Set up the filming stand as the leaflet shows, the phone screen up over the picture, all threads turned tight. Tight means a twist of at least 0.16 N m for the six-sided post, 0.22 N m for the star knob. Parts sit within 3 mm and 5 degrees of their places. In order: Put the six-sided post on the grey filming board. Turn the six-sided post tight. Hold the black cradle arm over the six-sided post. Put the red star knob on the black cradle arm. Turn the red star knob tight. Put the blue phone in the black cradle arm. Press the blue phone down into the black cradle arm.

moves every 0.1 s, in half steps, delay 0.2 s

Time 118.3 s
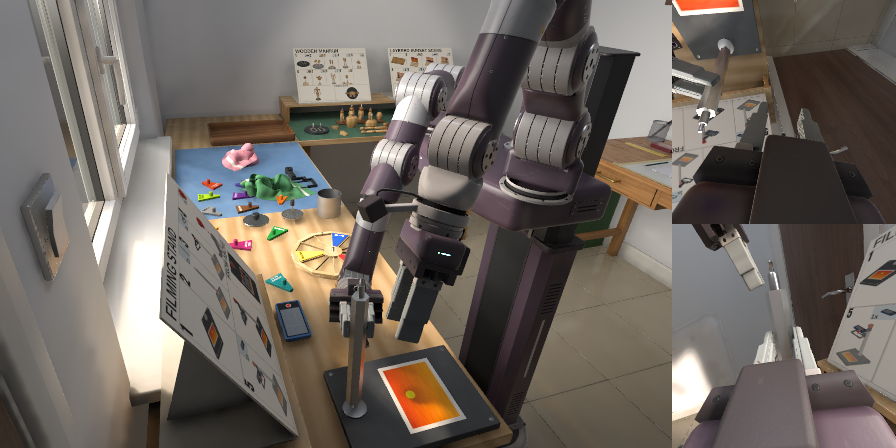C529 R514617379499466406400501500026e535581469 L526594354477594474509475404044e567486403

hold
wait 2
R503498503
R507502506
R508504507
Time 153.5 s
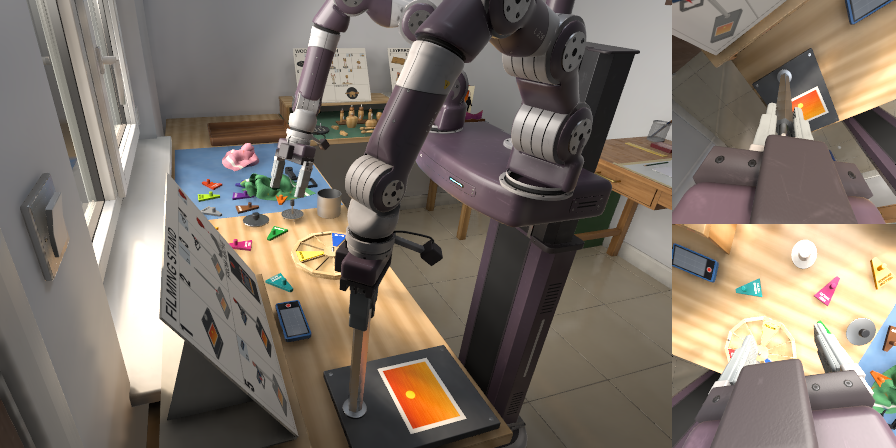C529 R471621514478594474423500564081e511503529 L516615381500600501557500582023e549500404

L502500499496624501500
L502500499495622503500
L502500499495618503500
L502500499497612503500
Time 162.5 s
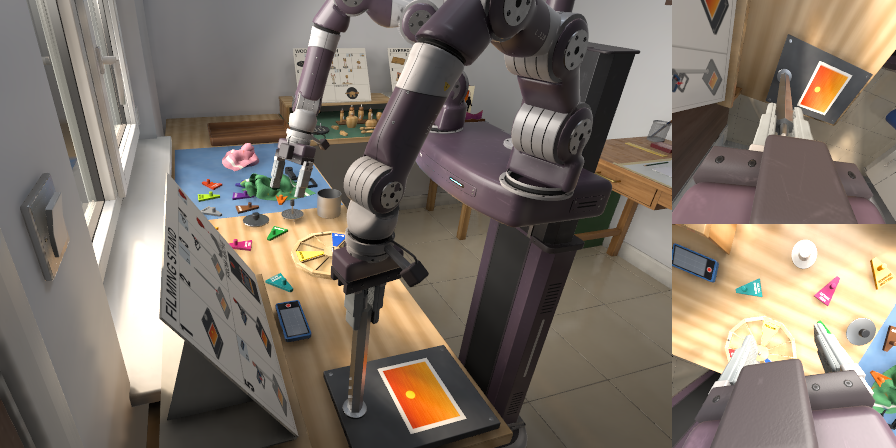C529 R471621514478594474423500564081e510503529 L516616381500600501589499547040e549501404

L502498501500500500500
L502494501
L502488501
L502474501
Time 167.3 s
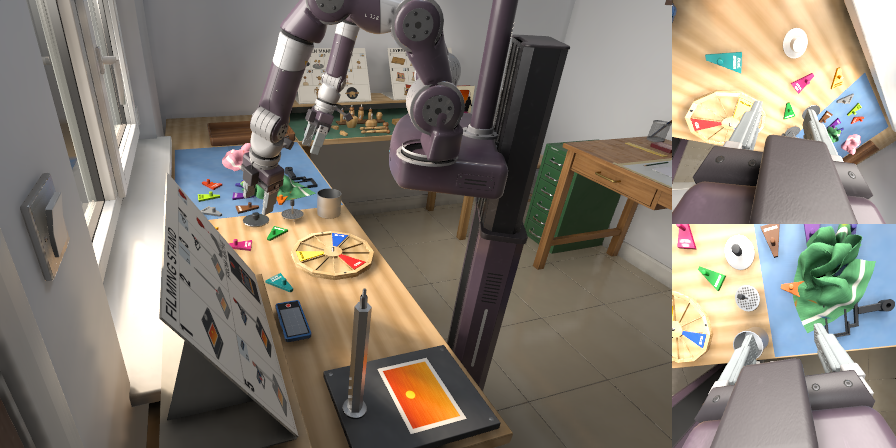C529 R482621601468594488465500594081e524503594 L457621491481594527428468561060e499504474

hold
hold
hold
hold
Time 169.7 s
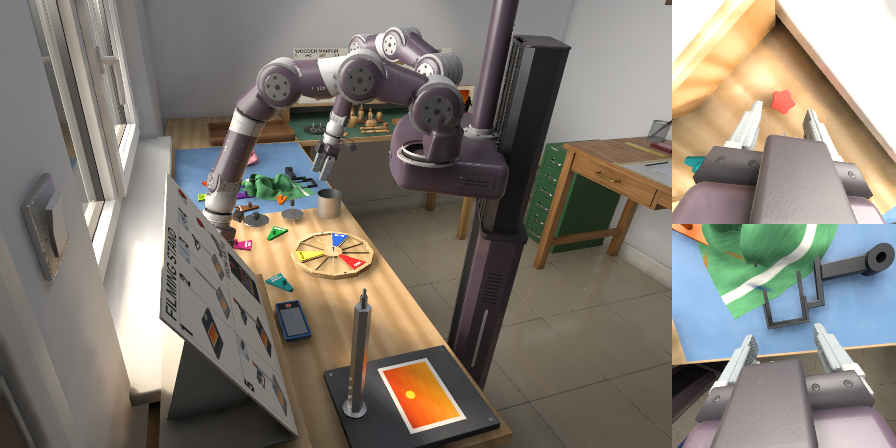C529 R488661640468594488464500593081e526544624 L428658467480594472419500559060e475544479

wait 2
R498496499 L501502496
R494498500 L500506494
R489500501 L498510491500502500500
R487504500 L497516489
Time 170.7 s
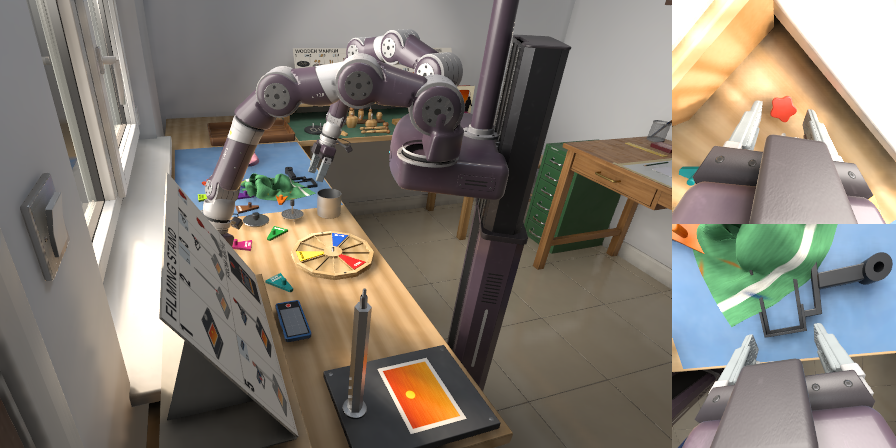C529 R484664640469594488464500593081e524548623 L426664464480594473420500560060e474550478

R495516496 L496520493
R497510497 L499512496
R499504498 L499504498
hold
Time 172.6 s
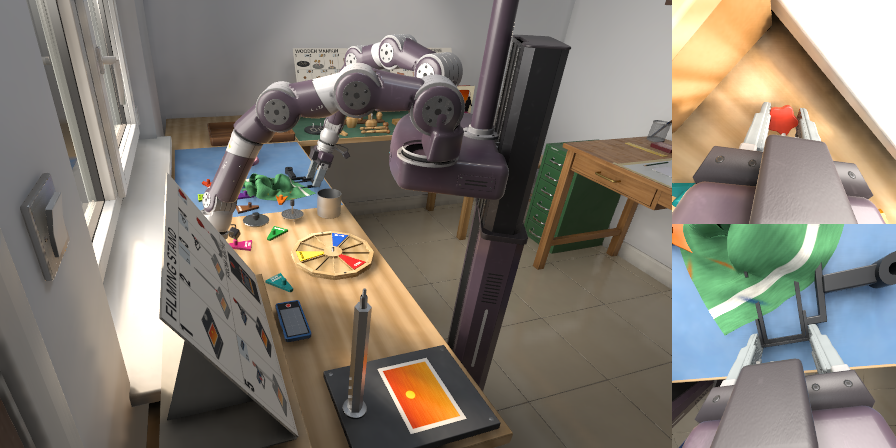C529 R483668640468594488464500593068e523553623 L425669463480594472420500560038e474555477

R547482516 L505464504502502499500
R561476514 L518452518507504498500
R563470504500496500500e531464522 L533444531510508495500e503464503
R544460478500492500500 L549432539515512490500
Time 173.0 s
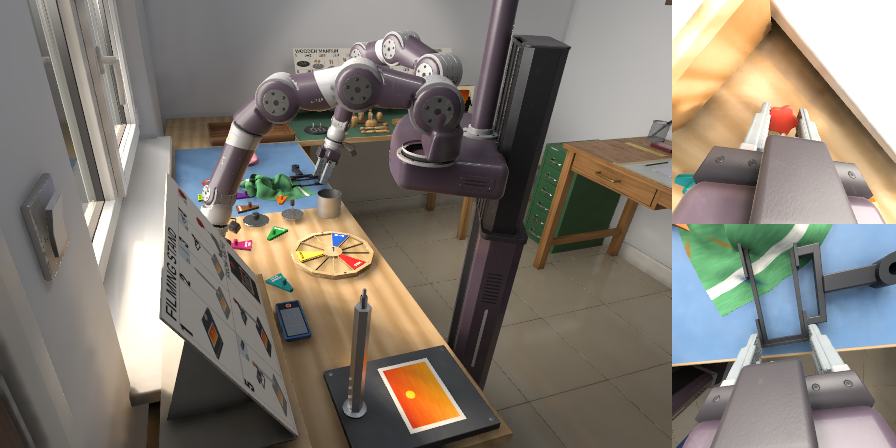C529 R493665643468594488464500593068e529548626 L426662465480595475421499561038e474548477

R517448451500488500500 L560422538520516487500
R480440425500484500500 L562414523522516482500
R451436412500480500500 L561408506521516479500
R433438403500480500500 L560398488519518478500
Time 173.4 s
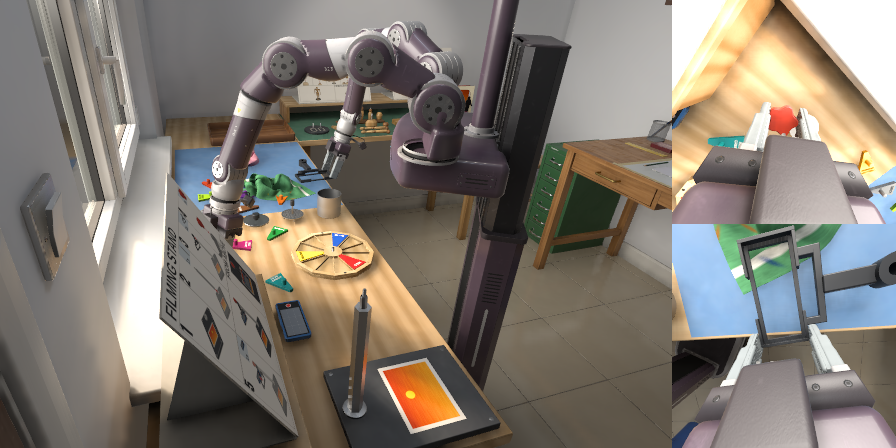C529 R497656635469594485457500590068e530537624 L437646472485598488427498569038e479529477

R430442398498480499500 L555392477514518479500
R436448393498480499500 L546390466509518484500
R441450391498480501500 L534392456505518491500
R444454385499480502500 L520394447502518499500
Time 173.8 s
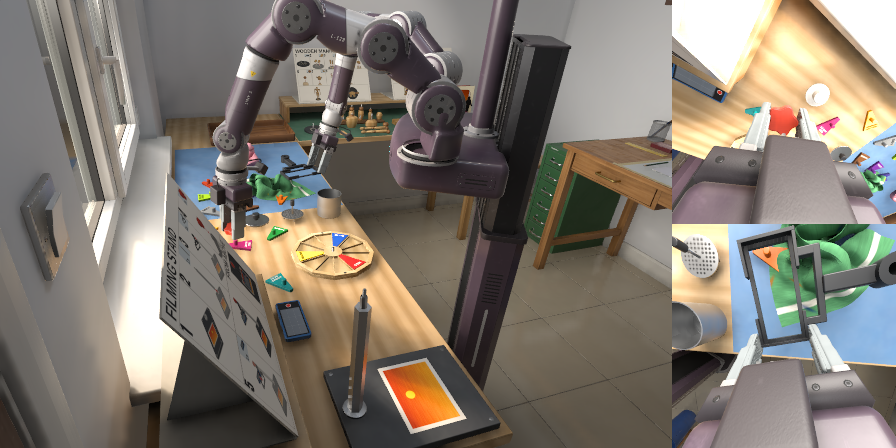C529 R483644615472594482444500583068e519525609 L448625468497600499436499577038e487508470

R452456381499480502500 L511396443500518506500
R460458375500480500500 L508398438500518513500
R469458374498480499500 L512400437501516519500
R477458374498480501500 L525402437506516523500
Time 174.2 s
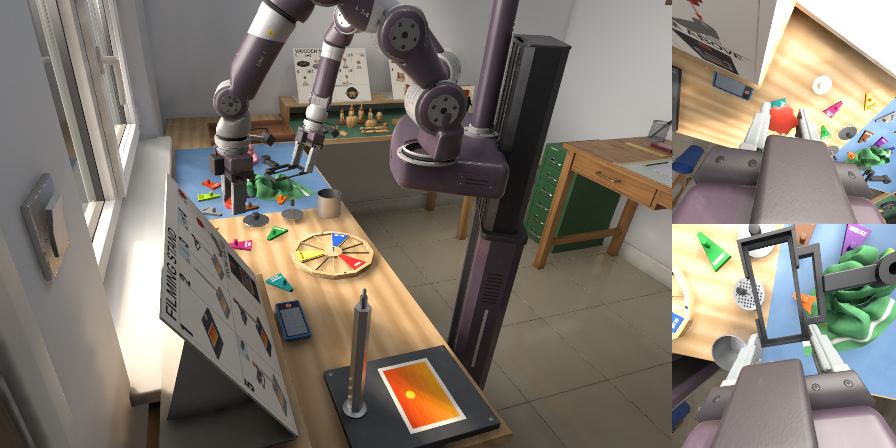C529 R473635590475594478433500575068e512517592 L450603457492600501447495585038e500492463

R483460374498480501500 L537402440509518526500
R492462371498478501500 L546412449510518524500
R499460370498478501500 L549426460509516517500
R507460371498480499500 L542450477507510511500
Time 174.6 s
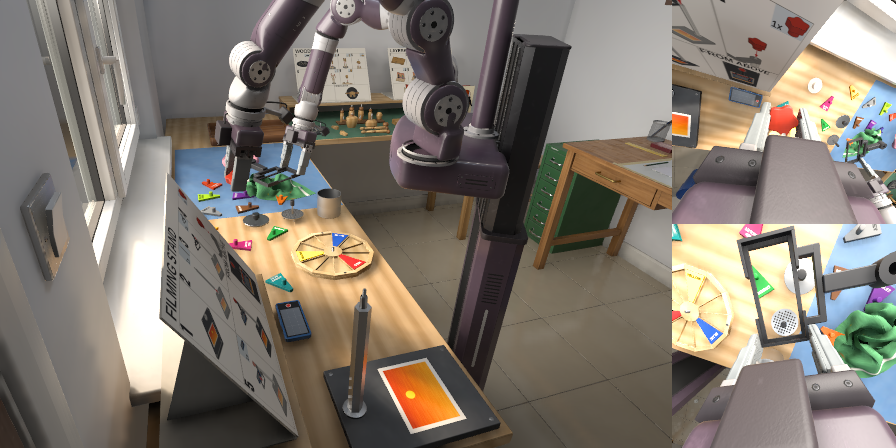C529 R469628564479594475423500564068e510510574 L457584445476597509459481589038e519480458

R515460371498480499500 L530472490505506506500
R525458374498480499500e513464420 L516488496e513498500
R532456378498480501500
R540456378499480502500 L502496501500502500500
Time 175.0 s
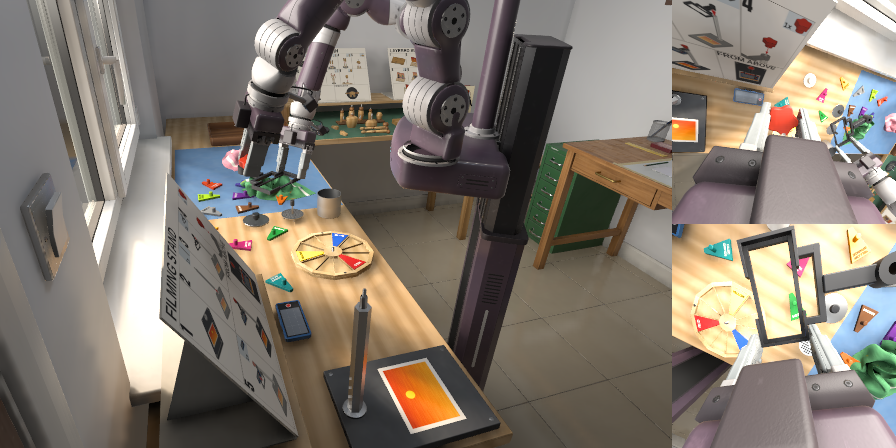C529 R472620538483594472415500553068e513503558 L463577442471595514465476591038e527477458

R547452383498480499500
R556448387498480499500
R560446390498478499500
R557444394498478499500
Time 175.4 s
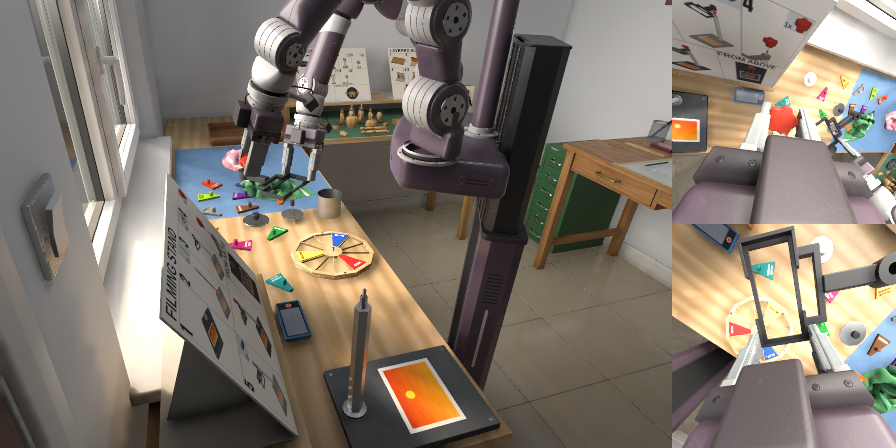C529 R481610514486594470409500541068e521495543 L463577441471595514466476591038e527477458

R550444394498480499500
R534448400498482499500
R515454406498484499500
R503466428498488499500
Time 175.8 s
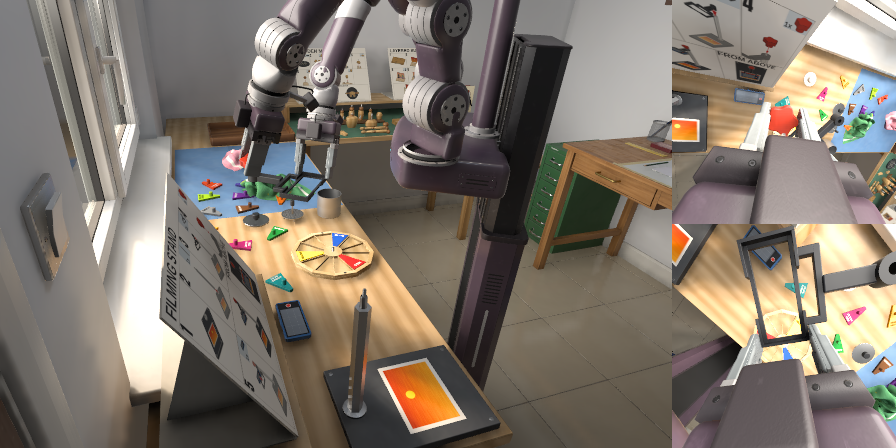C529 R491600492491594469404500528068e530490534 L463577441471595514466476591038e527477458

R498476451498492501500
R499486475498496501500
hold
hold
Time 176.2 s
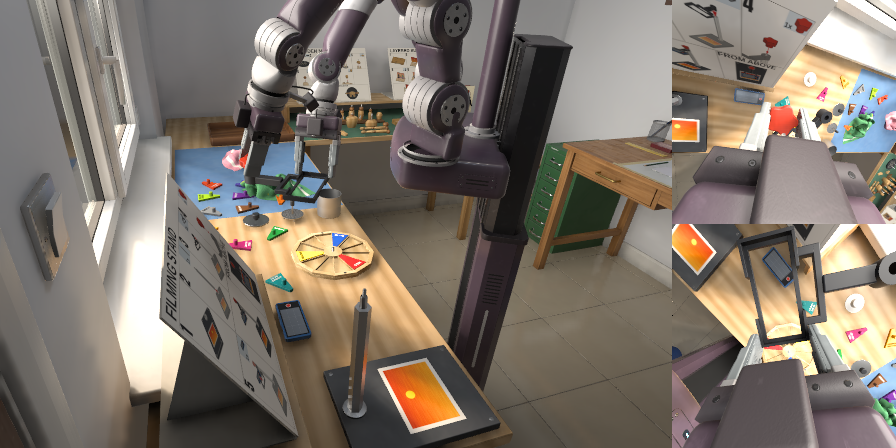C529 R491595481493594468402500522068e532490530 L463577441471595514466476591038e527477458

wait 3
R501498502 L503498503
hold
hold
R503498503 L503496503
hold
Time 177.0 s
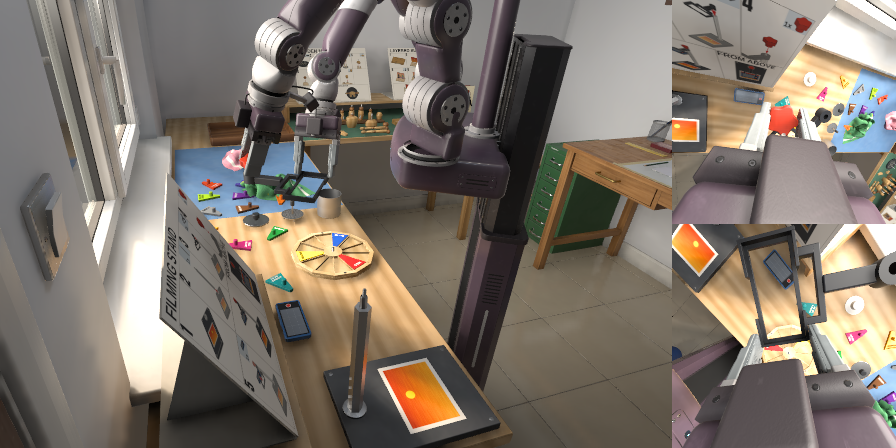C529 R491595481493594467402501522068e532490530 L463577442471595514466476591038e527477458

hold
B498502507
B495506521
B491511536
B487516549
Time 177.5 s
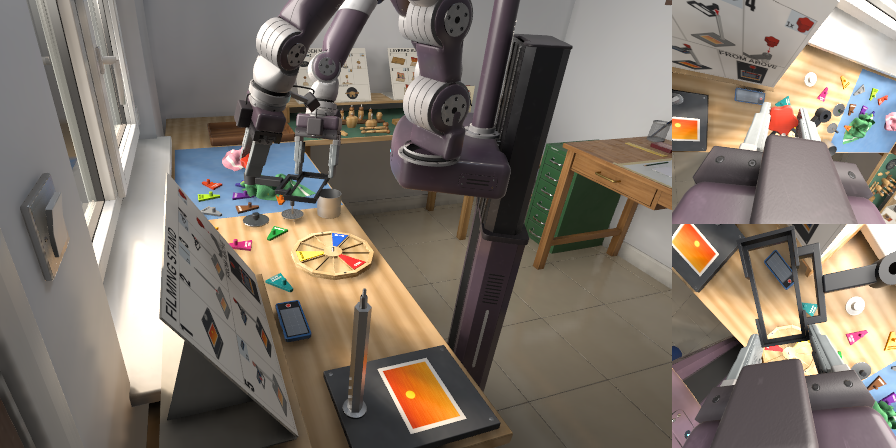C529 R492595478494594467402501519068e532490528 L465577439471595513464476590038e529477456

B484519560
B481521569
B480522574
B480523575
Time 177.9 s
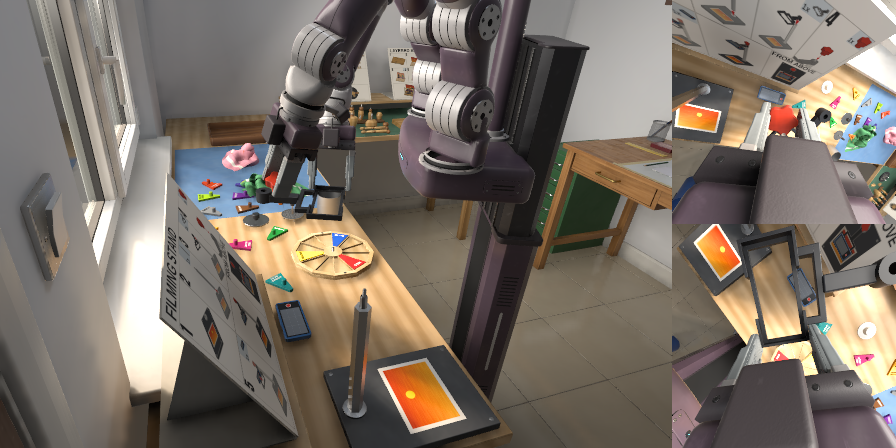C529 R505595455500594467400501503068e535490511 L485577412469595509449476583038e544477440

B480523574
B481521570
B484519561
B487515550
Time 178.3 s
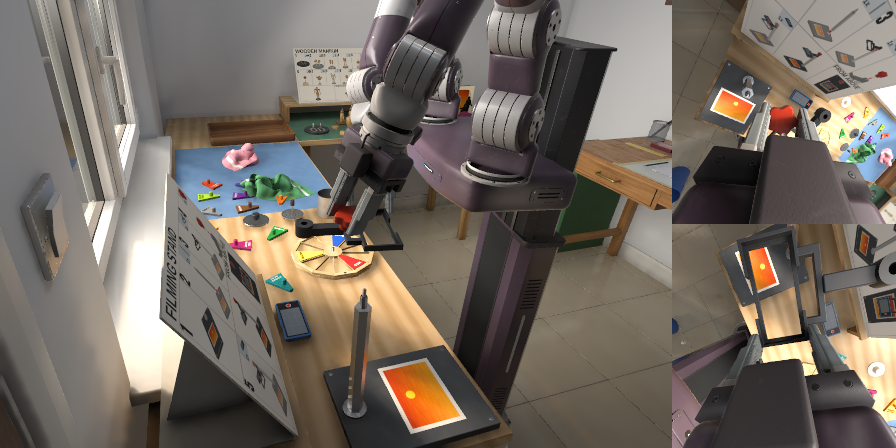C529 R525595431507594468402501481068e543490492 L515577384468595502433476570038e567477424

B490512537
B494507522
hold
hold
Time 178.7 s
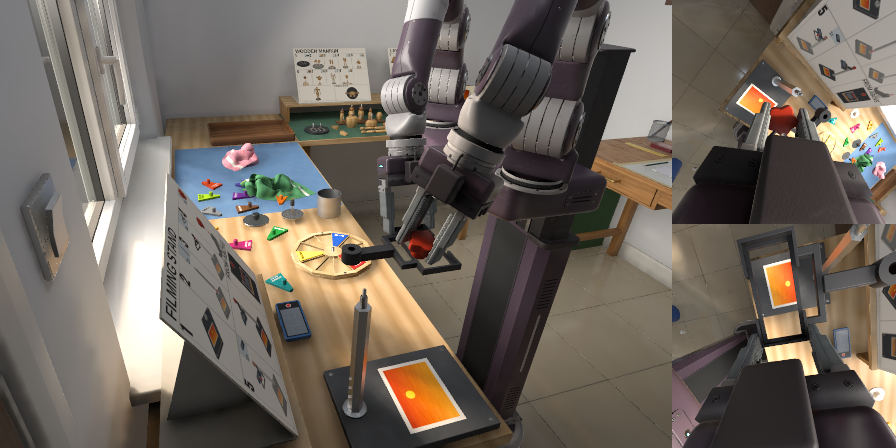C529 R538595420510594468404500471068e548490484 L533577372468595499426475562038e579477418

hold
hold
hold
hold
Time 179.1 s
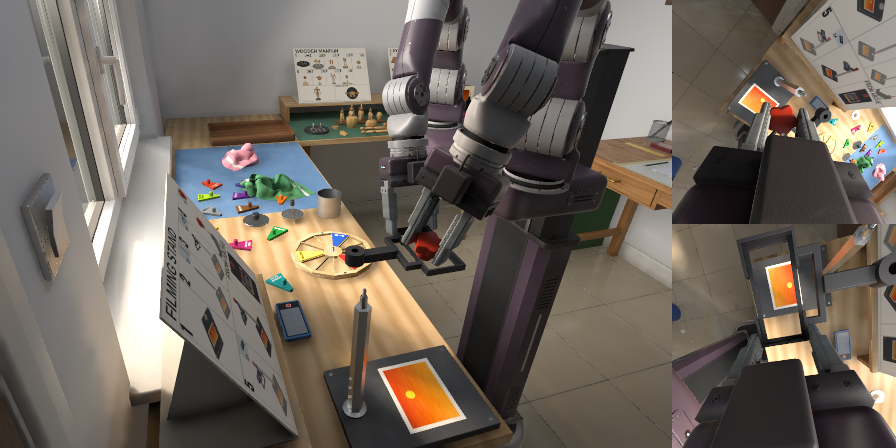C529 R538595420511594468405501470068e549490482 L533577372468595498425476562038e581477418

hold
hold
R501494496e505510506 Le505512506
R505490483
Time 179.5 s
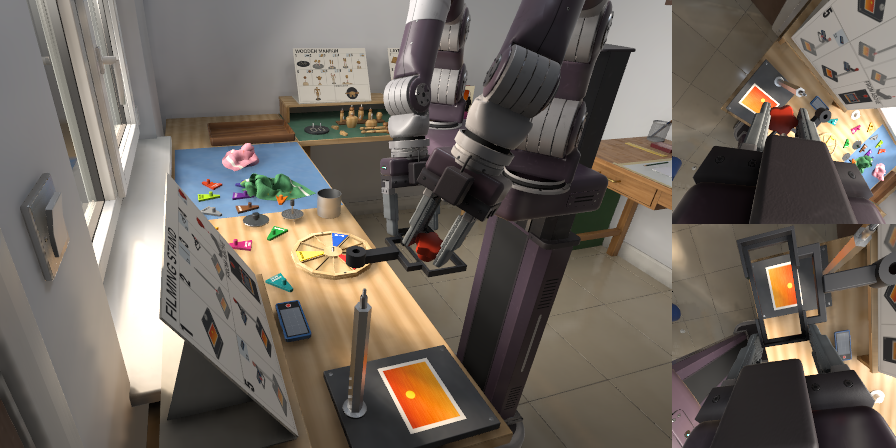C529 R538595420510594468405500470068e549490482 L534577372468595498425476562038e581477417

R509484461
R511476443498498501500
R512486439
R512494447
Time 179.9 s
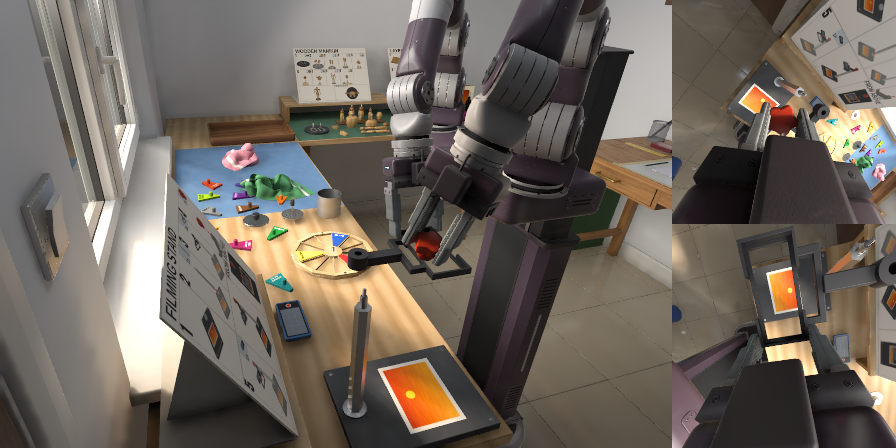C529 R540592412510594469405500470068e551493480 L534577372468595498425476562038e581479418

R508502467
R504506487
R502506499
hold
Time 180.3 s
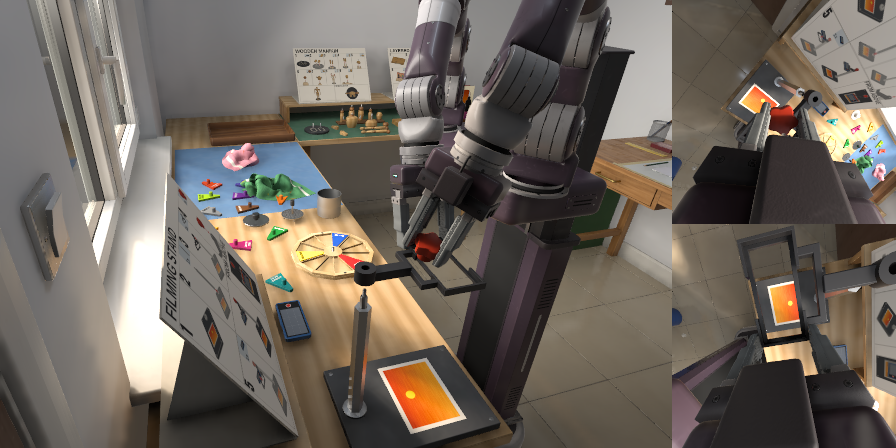C529 R541593404510594468405500470068e551497476 L533577372468595498425476562038e581479418

R501500502
hold
hold
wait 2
R501500504
